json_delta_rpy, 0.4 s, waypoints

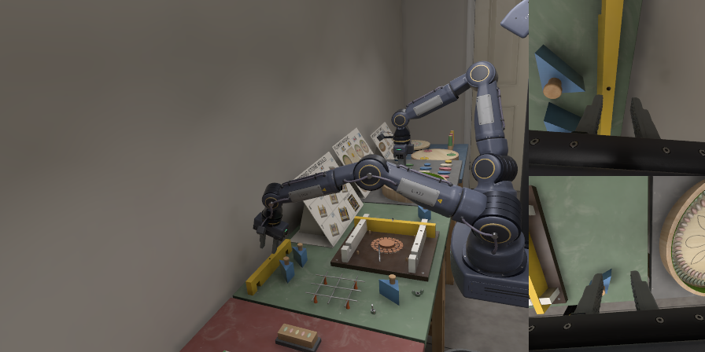R 391 -331 1017, 0 0 -100, -1 -100 0, 36. L 742 252 917, 31 -14 -94, 95 0 31, 36. Base. Camera 100 1275 1564, 49 -82 -30, -87 -48 -13

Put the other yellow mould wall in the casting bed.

{"right": {"position": {"x": 0.1, "y": 0.2, "z": -0.1}, "rotation": {"roll": -0.1, "pitch": -0.1, "yaw": -0.1}}, "left": {"position": {"x": 0.0, "y": 0.5, "z": -48.7}}}
